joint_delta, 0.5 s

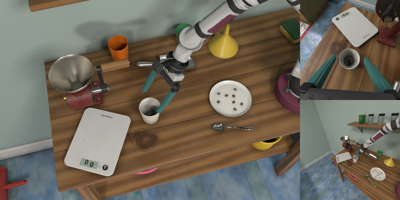R joints 58 36 104 -113 -22 -81, 335 -404 116, 50 -25 -83, -46 -89 0, 80. Camera 779 -99 1040, -41 -29 -87, -52 86 -4

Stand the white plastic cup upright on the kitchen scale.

R490557472573520420500
